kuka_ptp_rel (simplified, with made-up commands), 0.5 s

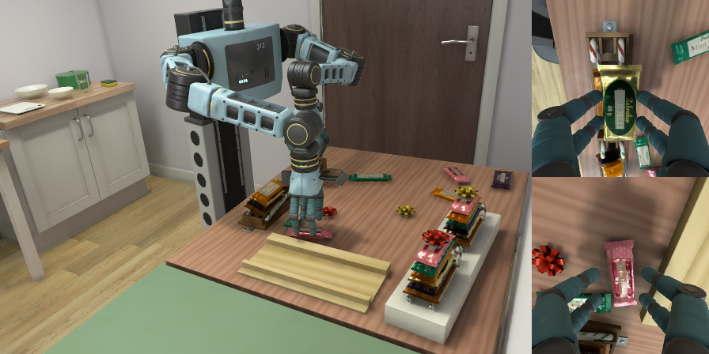R joints 90 36 -106 58 -82 77 -98, 599 -292 35, 0 0 -100, 49 -87 0, 48, tips 18 -32 131, 19 32 131, -19 32 131, -19 -32 131. L joints 75 0 -77 83 -107 101 94, 417 -84 90, 0 1 -100, 97 25 0, 40, tips 19 27 131, 19 -29 131, -19 -29 131, -19 28 131. Torso joints 643. Base. Camera 1193 -928 544, -69 60 -41, 68 72 -8

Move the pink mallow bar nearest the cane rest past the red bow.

R: GRIP(48.3)
L: PTP_REL {A1 -0.60, A2 -1.62, A3 -1.12, A4 -0.86, A5 -0.77, A6 -0.81, A7 1.27}
L: GRIP(25.4)
